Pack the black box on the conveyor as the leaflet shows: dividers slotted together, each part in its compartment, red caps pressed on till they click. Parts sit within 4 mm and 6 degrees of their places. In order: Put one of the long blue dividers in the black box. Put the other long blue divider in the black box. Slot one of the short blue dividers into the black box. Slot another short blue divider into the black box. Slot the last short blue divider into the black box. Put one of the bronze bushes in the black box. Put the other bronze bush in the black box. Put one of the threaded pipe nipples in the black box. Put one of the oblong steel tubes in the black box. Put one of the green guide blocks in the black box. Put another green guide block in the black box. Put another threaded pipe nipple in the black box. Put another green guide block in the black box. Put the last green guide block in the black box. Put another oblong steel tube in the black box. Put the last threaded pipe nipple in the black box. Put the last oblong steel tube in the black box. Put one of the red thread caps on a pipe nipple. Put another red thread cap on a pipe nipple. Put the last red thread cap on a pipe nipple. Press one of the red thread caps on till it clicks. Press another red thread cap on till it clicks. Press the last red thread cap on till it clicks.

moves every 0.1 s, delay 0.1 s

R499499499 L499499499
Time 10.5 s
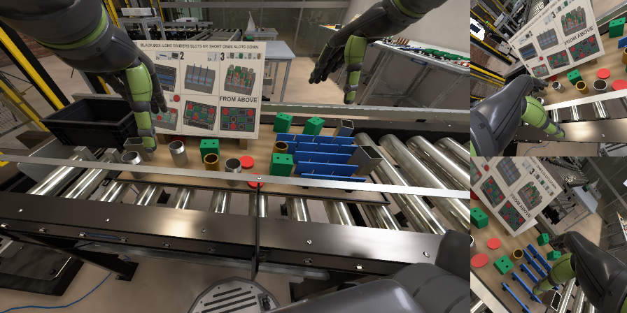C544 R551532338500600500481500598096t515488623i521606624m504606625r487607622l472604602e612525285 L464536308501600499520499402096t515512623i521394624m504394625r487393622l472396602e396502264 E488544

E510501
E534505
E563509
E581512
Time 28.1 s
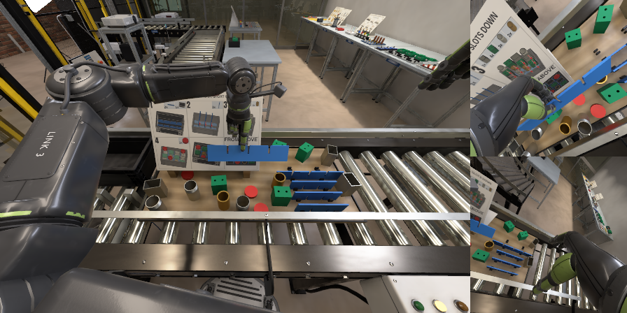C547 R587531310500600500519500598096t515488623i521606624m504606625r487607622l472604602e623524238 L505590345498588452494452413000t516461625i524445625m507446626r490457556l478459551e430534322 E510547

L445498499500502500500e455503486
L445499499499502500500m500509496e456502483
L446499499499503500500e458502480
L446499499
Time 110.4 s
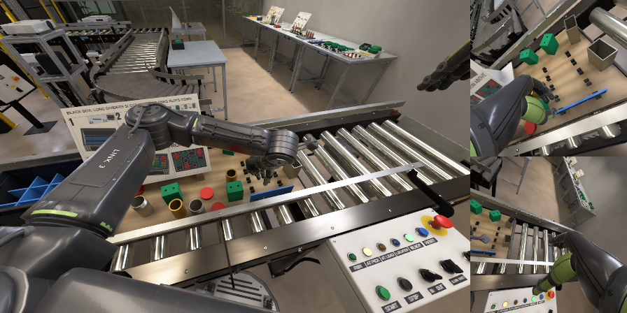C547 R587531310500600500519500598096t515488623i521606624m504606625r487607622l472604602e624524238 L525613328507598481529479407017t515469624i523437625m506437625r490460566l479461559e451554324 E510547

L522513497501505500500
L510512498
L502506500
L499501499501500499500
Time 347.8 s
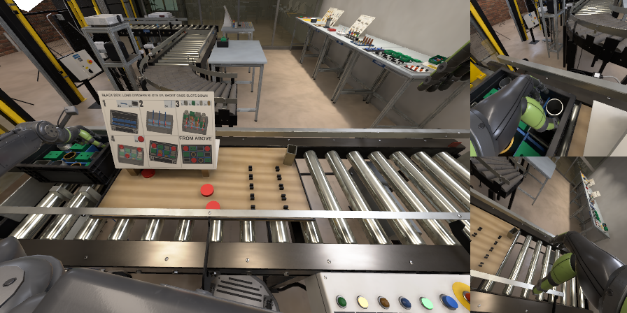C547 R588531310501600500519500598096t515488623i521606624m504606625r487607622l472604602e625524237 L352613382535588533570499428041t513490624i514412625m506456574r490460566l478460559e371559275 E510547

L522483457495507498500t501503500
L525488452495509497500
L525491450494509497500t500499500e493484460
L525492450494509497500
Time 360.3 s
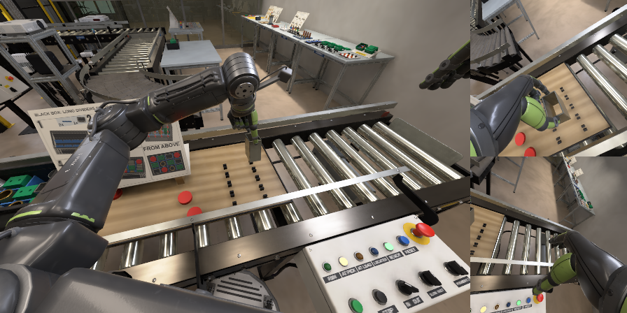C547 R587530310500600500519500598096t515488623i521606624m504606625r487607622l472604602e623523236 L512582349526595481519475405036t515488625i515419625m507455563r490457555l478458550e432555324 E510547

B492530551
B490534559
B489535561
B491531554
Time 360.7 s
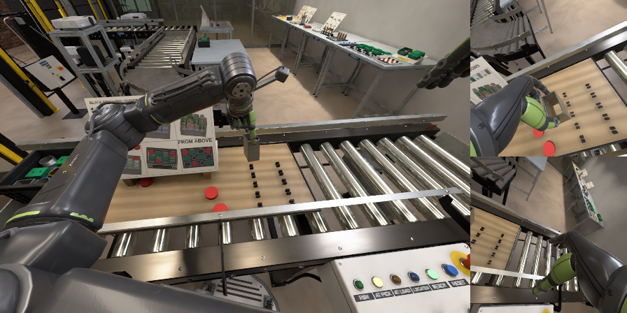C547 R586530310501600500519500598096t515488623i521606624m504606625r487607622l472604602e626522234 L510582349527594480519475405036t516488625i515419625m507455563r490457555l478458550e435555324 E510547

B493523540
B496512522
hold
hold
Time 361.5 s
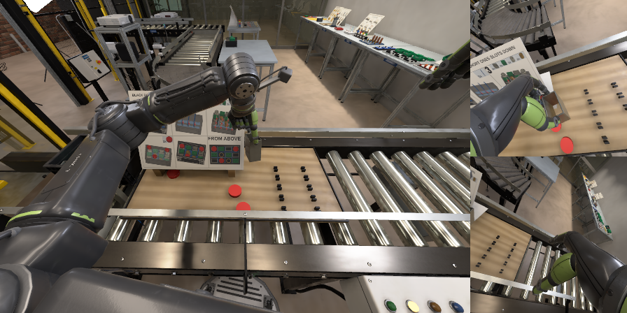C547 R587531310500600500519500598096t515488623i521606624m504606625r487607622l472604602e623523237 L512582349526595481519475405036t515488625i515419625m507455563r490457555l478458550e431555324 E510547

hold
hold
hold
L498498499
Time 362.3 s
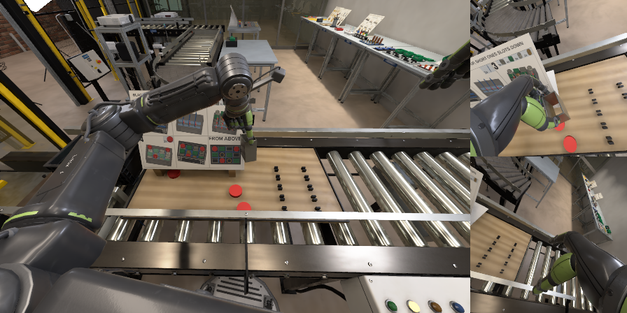C547 R587530310500600500519500598096t515488623i521606624m504606625r487607622l472604602e623523237 L506582349527595482523475406036t515488625i515419625m507455563r490457555l478458550e429555323 E510547

L445497493499489500500e455496485
L442498493500489500500e453494480
L443498492500489500500e453490476
L442498492499488500500e455495473
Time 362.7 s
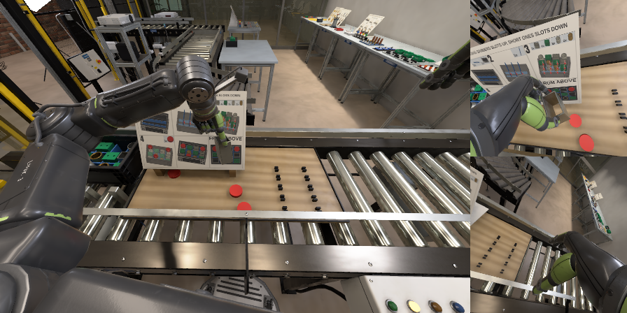C547 R588530310500600500519500598096t515488623i521606624m504606625r487607622l472604602e624523237 L484582347529595487538476411036t515488625i515419625m507455563r490457555l478458550e410552317 E510547

L443498493499488500500e458501471
L442499493499488500500e459502467
L443498492499489501500
L443498492499489501500
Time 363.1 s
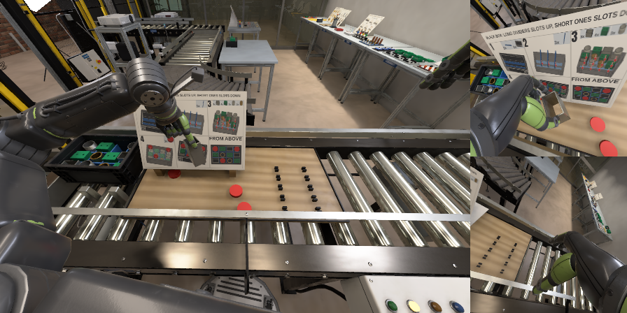C547 R588530310500600500519500598096t515488623i521606624m504606625r487607622l472604602e624523237 L463582345531594491551475418036t515488625i515419625m507455563r490457555l478458550e391551304 E510547

L443498492500488500500
L442498493500488500500
L444498492500489501500
L444498492499488501500
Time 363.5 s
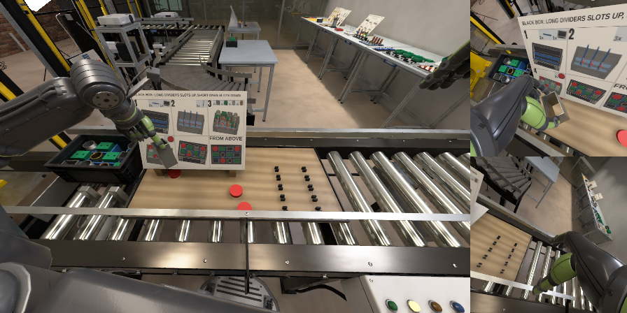C547 R588530310500600500519500598096t515488623i521606624m504606625r487607622l472604602e624523237 L435582342532595496566475429036t515488625i515419625m507455563r490457555l478458550e377552287 E510547

L443498493499488501500
L443499493500488500500
L443499492500488500500
L444498492500488501500
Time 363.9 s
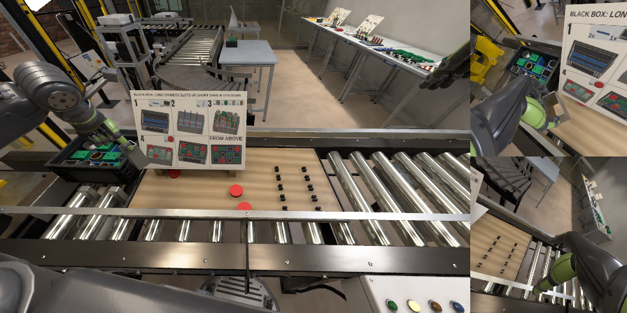C547 R588530310500600500519500598096t515488623i521606624m504606625r487607622l472604602e624523237 L411582340532595502578475442036t515488625i515419625m507455563r490457555l478458550e369552270 E510547

L448499498500488502500
L452500506501488503500
L461503521501488504500
L468505534501487506500
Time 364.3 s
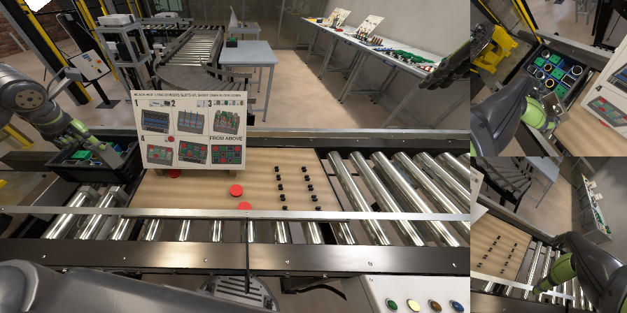C547 R588530310500600500519500598096t515488623i521606624m504606625r487607622l472604602e625523238 L389583342529595507587477457036t515488625i515419625m507455563r490457555l478458550e366551260 E510547

L474506543501487508500
L476507547502487509500
L478507549502487509500
L478506548503487508500e520504546
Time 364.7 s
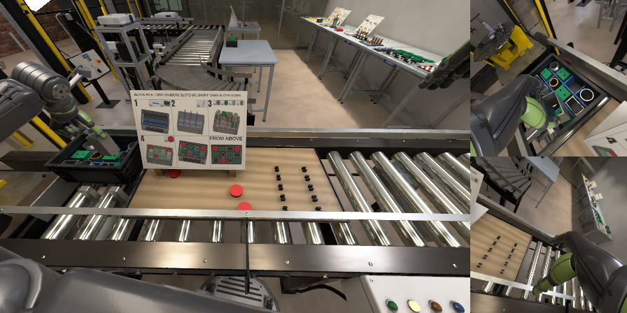C547 R588530310501600500519500598096t515488623i521606624m504606625r487607622l472604602e625523237 L376587361517598513596487474036t516488625i515419625m507455563r490457555l478458550e370553273 E510547

L478505546503487508500e524503545
L480503542503488508500e526501542
L486502532502491507500
L492499521502494505500
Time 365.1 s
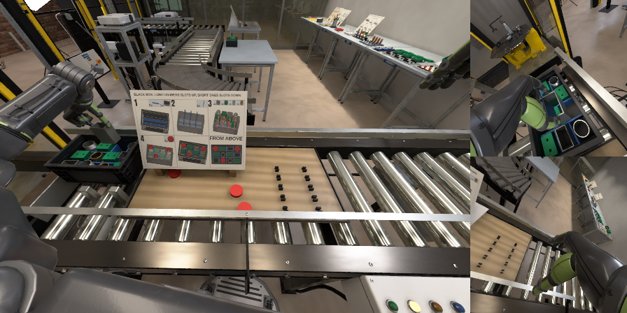C547 R588530310501600500519500598096t515488623i521606624m504606625r487607622l472604602e625523237 L366591380505598517600497491036t516488625i515419625m507455563r490457555l478458550e380555292 E510547

L497497510
hold
hold
hold
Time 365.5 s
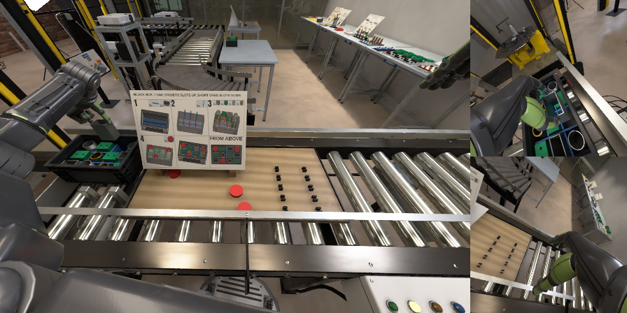C547 R588530310501600500519500598096t515488623i521606624m504606625r487607622l472604602e624523237 L364591384502598518600499495036t516488625i515419625m507455563r490457555l478458550e384555297 E510547

L502498499
hold
L503497500
L504497499
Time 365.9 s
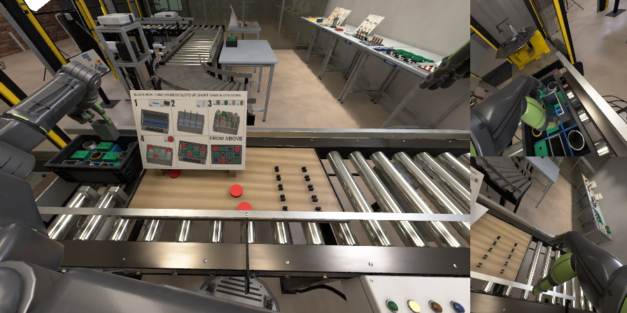C547 R588530310501600500519500598096t515488623i521606624m504606625r487607622l472604602e625523237 L364591384501598519600500495036t516488625i515419625m507455563r490457555l478458550e384555297 E510547

hold
hold
hold
R501499498
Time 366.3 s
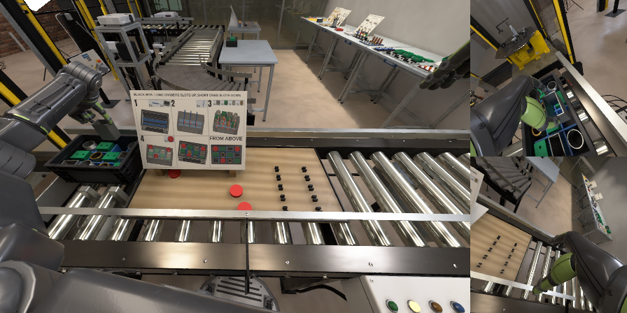C547 R588530310501600500519500598096t515488623i521606624m504606625r487607622l472604602e624523237 L365591384501598519600500495036t516488625i515419625m507455563r490457555l478458550e385555298 E510547

L501498499
L501501498501500500500
L501507497501500499500
L500516496501499499500
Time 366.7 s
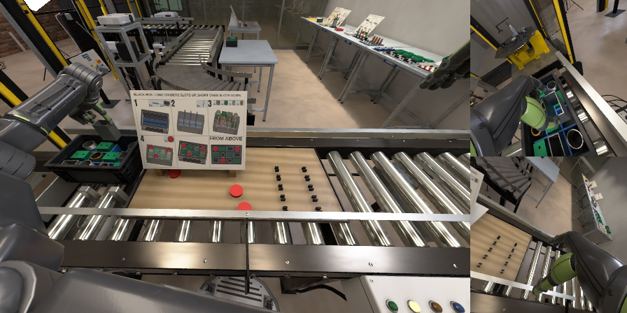C547 R588530310501600500519500598096t515488623i521606624m504606625r487607622l472604602e624523237 L365592384502598519600499495036t516488625i515419625m507455563r490457555l478458550e384555297 E510547

L500522498501500499500
L500525500501500499500
L500522501
L501514500
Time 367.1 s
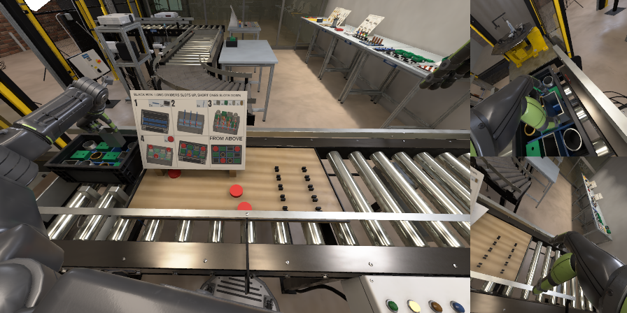C547 R588530310501600500519500598096t515488623i521606624m504606625r487607622l472604602e625523237 L365603384503598520600498495036t516488625i515419625m507455563r490457555l478458550e384559296 E510547

L501505499
hold
L501498498
hold
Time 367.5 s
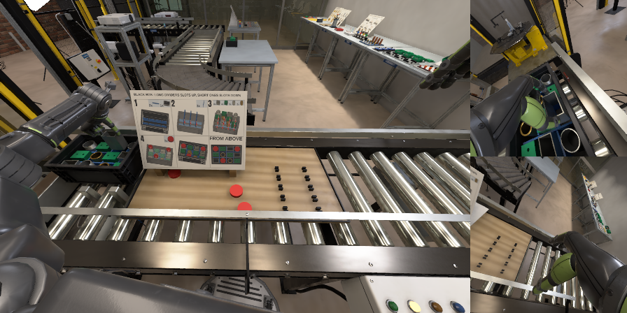C547 R588530310501600500519500598096t515488623i521606624m504606625r487607622l472604602e625523237 L365606385503598520600498496036t516488625i515419625m507455563r490457555l478458550e384560296 E510547

hold
hold
hold
L501495498
L500495498
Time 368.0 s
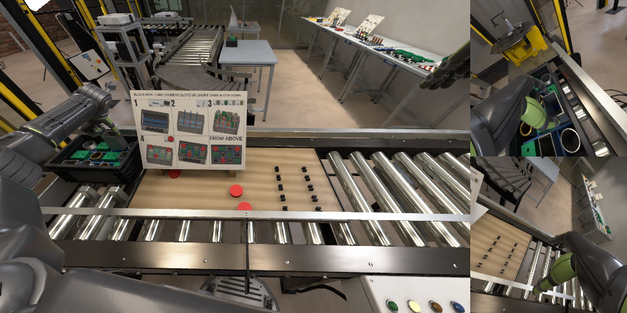C547 R588530310501600500519500598096t515488623i521606624m504606625r487607622l472604602e625523237 L365606384503598520600498496036t516488625i515419625m507455563r490457555l478458550e384560296 E510547

L500496498
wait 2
L501498498
L502499498
L503502498
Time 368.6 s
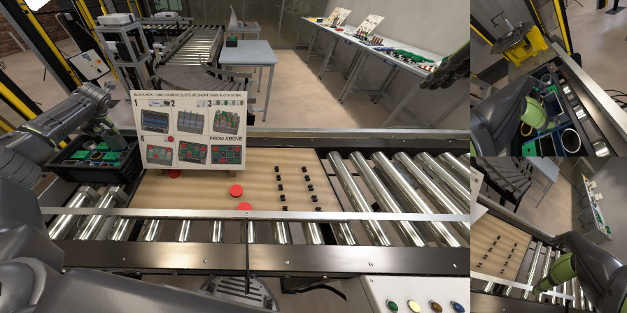C547 R588530310501600500519500598096t515488623i521606624m504606625r487607622l472604602e624523237 L365606384503598520600498496036t516488625i515419625m507455563r490457555l478458550e384560296 E510547

L503505498
L502512498
L500519498
L500522498
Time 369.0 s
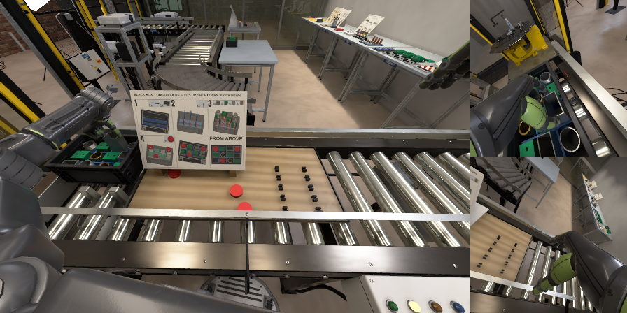C547 R588530310501600500519500598096t515488623i521606624m504606625r487607622l472604602e624523237 L365609384503598520600498496036t516488625i515419625m507455563r490457555l478458550e384562296 E510547

L500520498
L501513499
L501506499
hold
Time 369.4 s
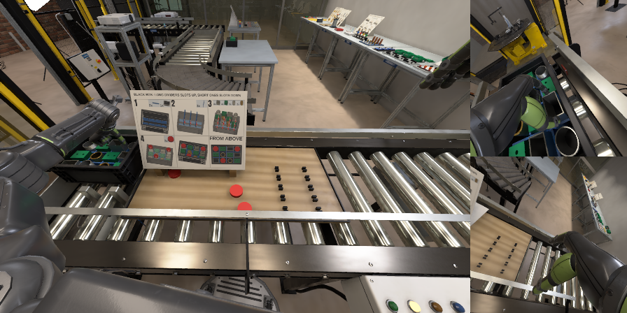C547 R588530310501600500519500598096t515488623i521606624m504606625r487607622l472604602e625523237 L365618384503598520600498496036t516488625i515419625m507455563r490457555l478458550e384565296 E510547

hold
hold
L501497498500501500500
L501498498
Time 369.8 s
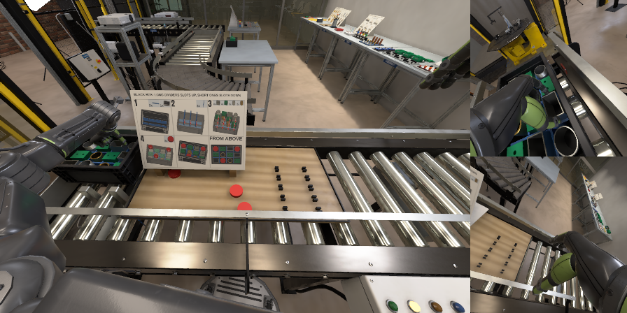C547 R588530310501600500519500598096t515488623i521606624m504606625r487607622l472604602e624523237 L365620384503598520600498496036t516488625i515419625m507455563r490457555l478458550e385565296 E510547

hold
L501499499
hold
L501499499t501480497i501520497
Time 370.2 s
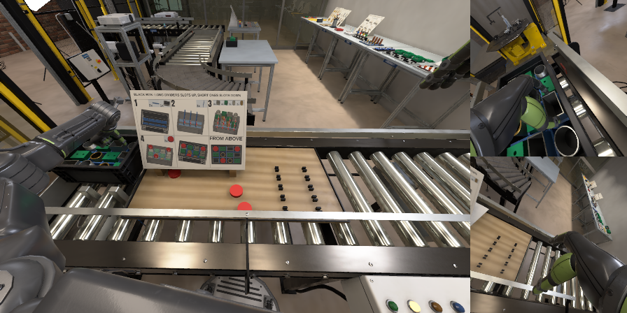C547 R588530310501600500519500598096t515488623i521606624m504606625r487607622l472604602e625523237 L365620384503598520600498495036t516488625i515419625m507455563r490457555l478458550e384565296 E510547

Lt500493500i500507500
Lt500501500i500499500
Lt500503500i501497500
Lt501503500i501497500
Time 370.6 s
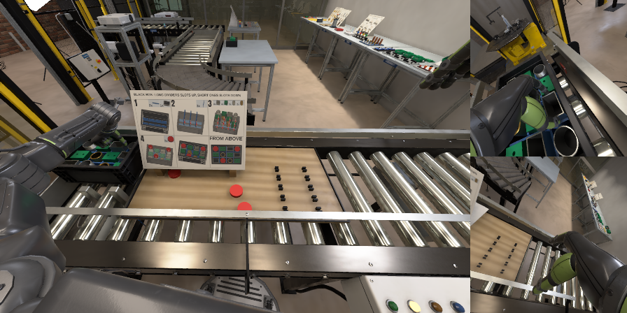C547 R588530310501600500519500598096t515488623i521606624m504606625r487607622l472604602e624523237 L365621384503598520600498495038t515489625i515418626m507455563r490457555l478458550e384566296 E510547

Lt500502500
Lm500501503r500501502l501502502
Lt499500500m500501507r500502506l500501503
Li499500500m500501509r500501505l501502506
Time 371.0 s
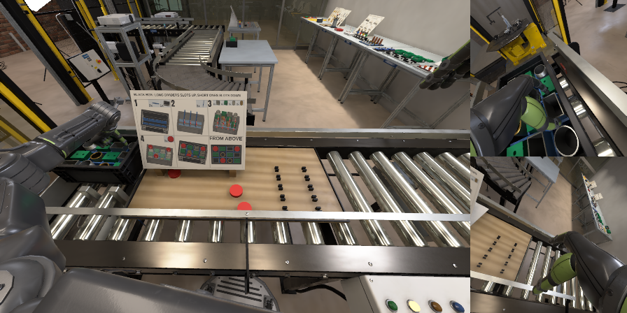C547 R588530310500600500519500598096t515488623i521606624m504606625r487607622l472604602e624523237 L365620384503598520600498495042t516492625i516416626m507455563r490458556l478458551e384565296 E510547

Lr500501507l501502504
Lm500500505l500501502
L501497499r500501504l501501503
L501490499r500500502l500500502
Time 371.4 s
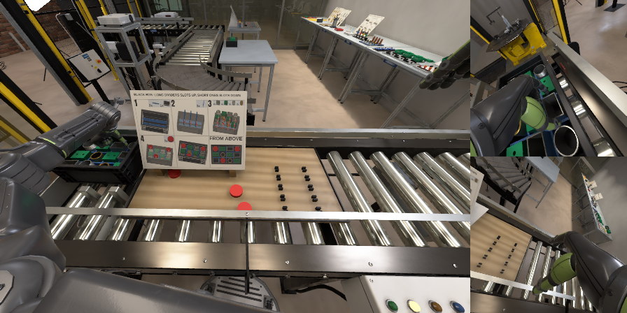C547 R588530310500600500519500598096t515488623i521606624m504606625r487607622l472604602e624523237 L365620384503598520600498495041t515492625i515415626m507457572r490460563l479461556e384565296 E510547

L501482498t500502500i500497500r500500502l501501502e498491500
L502473494499502499500l500500502
L506468490498504498500
L510473483497508495500
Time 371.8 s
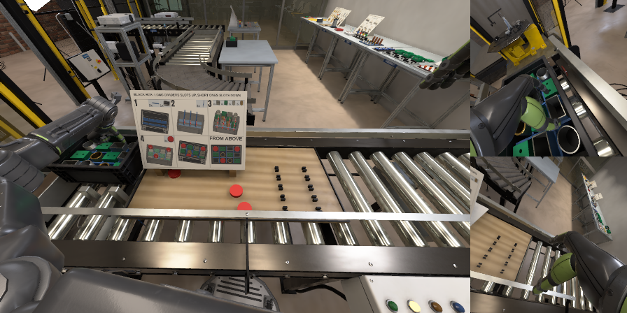C547 R588530310501600500519500598096t515488623i521606624m504606625r487607622l472604602e624523237 L366614383504598520600497494043t515493625i515413626m507456574r490460566l479461558e383562295 E510547

L515482476496512492500
L516489471494514491500
L518492470493515491500
L519493469493516490500
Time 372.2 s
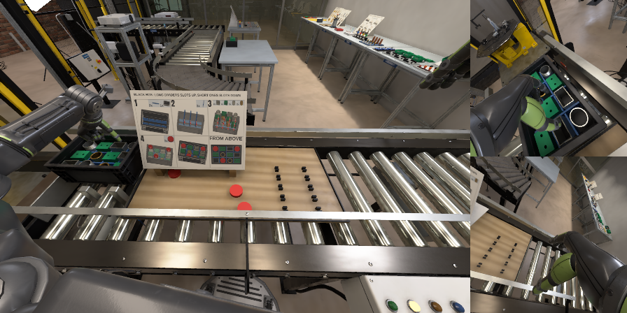C547 R588530310500600500519500598096t515488623i521606624m504606625r487607622l472604602e624523237 L371605374515598512597488479044t515494625i515413626m507456574r490460566l478461560e376559287 E510547

L519493470493516490500
L519493470492516491500
L520493470491516492500
L520494470491516492500
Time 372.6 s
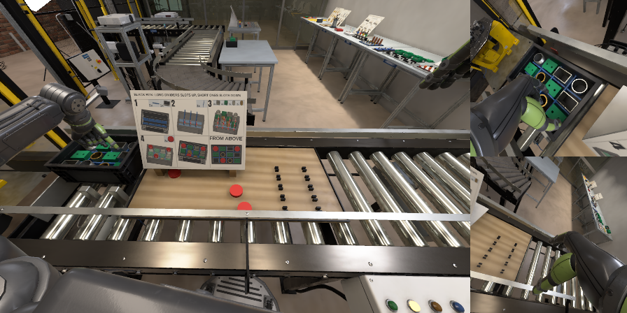C547 R588530310500600500519500598096t515488623i521606624m504606625r487607622l472604602e624523237 L378603363528596499588474461044t515494625i515413626m507456574r490460566l478461560e371556277 E510547

L520494470491516493500
L522494472491516494500
L525495476492516496500
L532498482495517499500
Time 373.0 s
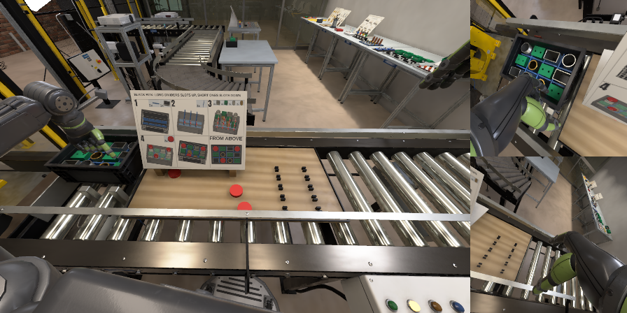C547 R588530310500600500519500598096t515488623i521606624m504606625r487607622l472604602e624523237 L388600348535591477572459444044t515494625i515413626m507456574r490460566l478461560e369554271 E510547

L538501488498518503500
L543503493500518505500
L545504496501517506500
L545505497502517507500
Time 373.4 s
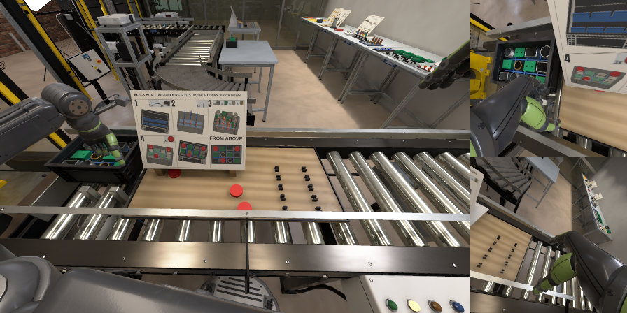C547 R588530310501600500519500598096t515488623i521606624m504606625r487607622l472604602e624523237 L403600342524591466557458429044t515494625i515413626m507456574r490460566l478461560e370555274 E510547

L545505496502518507500e510504523
L545505495502518507500e512502525
L544504496503518507500
L544505495504518506500
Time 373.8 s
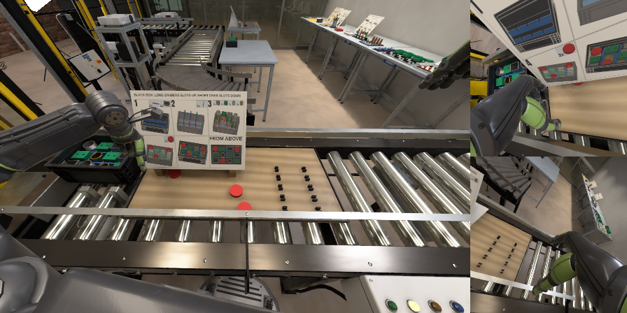C547 R588530310501600500519500598096t515488623i521606624m504606625r487607622l472604602e624523237 L421603340505593464540466415044t515494625i515413626m507456574r490460566l478461560e374557283 E510547

L544505495504518506500
L544505495504517506500
L544505495505517505500
L545505494505518505500
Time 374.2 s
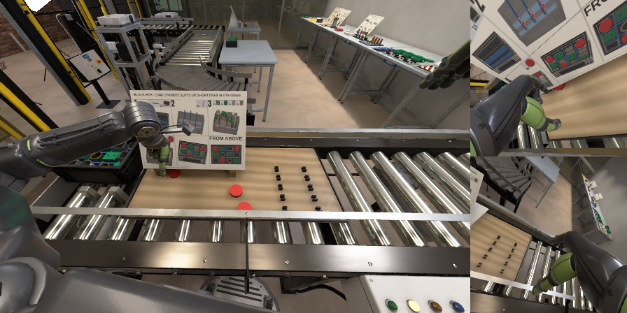C547 R588530310500600500519500598096t515488623i521606624m504606625r487607622l472604602e624523237 L439606339487595471519474405044t515494625i515413626m507456574r490460566l478461560e382560295 E510547

L544505494505518505500
L543506494506518505500
L543506494506518505500e531505525
L543505494506518504500e532504523
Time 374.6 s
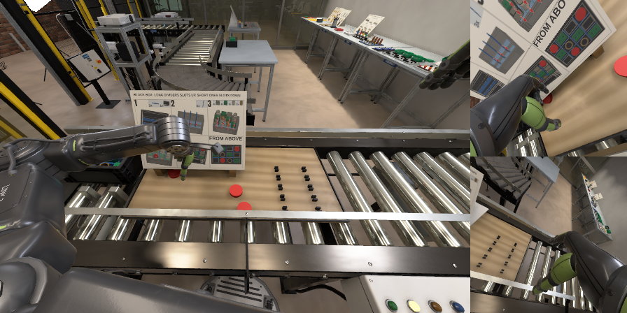C547 R588530310500600500519500598096t515488623i521606624m504606625r487607622l472604602e624523237 L458609337474595484495482402044t515494625i515413626m507456574r490460566l478461560e394564306 E510547

L543505494507518503500e531506520
L542506493507518502500e531507517
L541506493507518502500e532506515
L542505494507518502500e533505514
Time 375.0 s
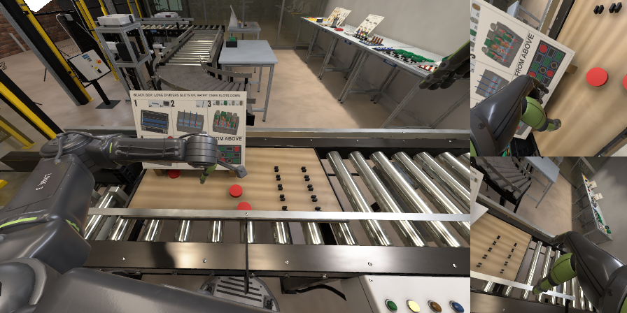C547 R588530310500600500519500598096t515488623i521606624m504606625r487607622l472604602e624523237 L476611335467594501470491405044t515494625i515413626m507456574r490460566l478461560e408566315 E510547

L541506494507517502500e532503513
L537511494507516502500e530507509
L530518495506514502500e524510505
L519528496504509501500
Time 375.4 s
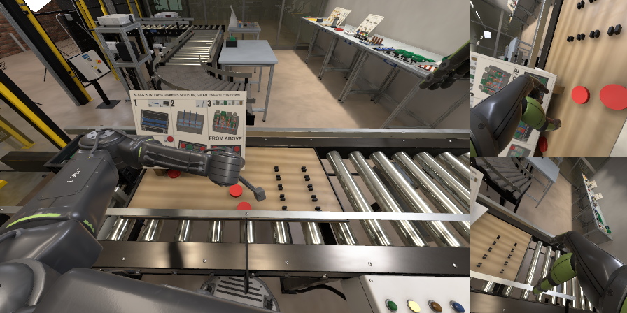C547 R588530310500600500519500598096t515488623i521606624m504606625r487607622l472604602e624523237 L492614334466592518449498414044t515494625i515413626m507456574r490460566l478461560e422568320 E510547

L509536498502505500500
L503533498
L499522499500501499500
L498511499
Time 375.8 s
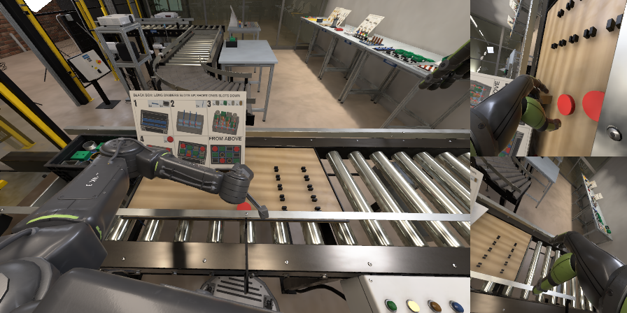C547 R587530310500600500519500598096t515488623i521606624m504606625r487607622l472604602e624523237 L500628333467591526439501420044t515494625i515413626m507456574r490460566l479461560e426576320 E510547

hold
hold
hold
hold
hold
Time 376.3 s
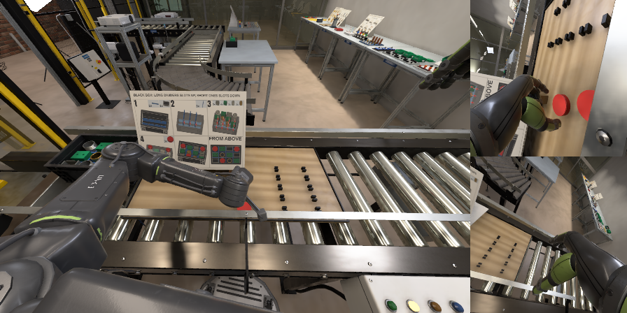C547 R588530310500600500519500598096t515488623i521606624m504606625r487607622l472604602e624523237 L499631333467591526439501421044t515494625i515413626m507456574r490460566l479461560e426578319 E510547

L498499500
L497500500
hold
hold
hold
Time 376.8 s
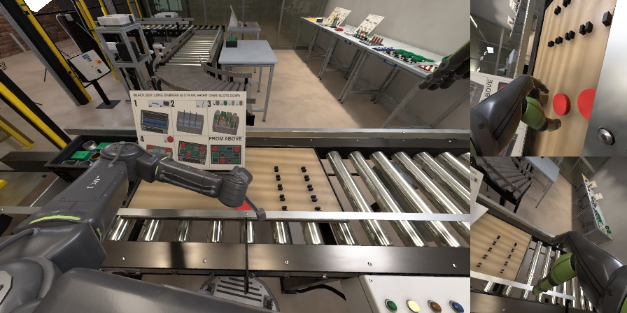C547 R588530310500600500519500598096t515488623i521606624m504606625r487607622l472604602e624523237 L499632333467591526439501421044t515494625i515413626m507456574r490460566l479461560e425578319 E510547

L500503500
L500508500499500500500
L500512499
L500513499499500500500
L499510500e502502500
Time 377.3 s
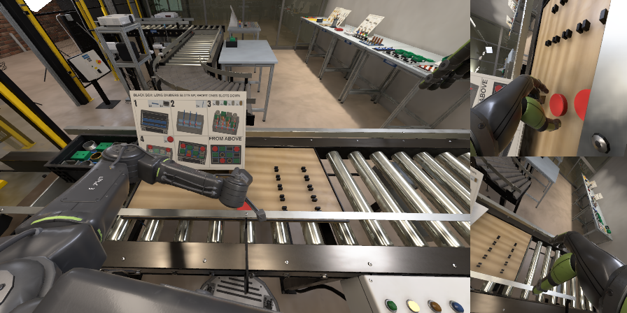C547 R588530310500600500519500598096t515488623i521606624m504606625r487607622l472604602e624523237 L499635333467591525439500421044t515494625i515413626m507456574r490460566l479461560e426579318 E510547

L499506500
hold
hold
L499499499t500497500i500504500
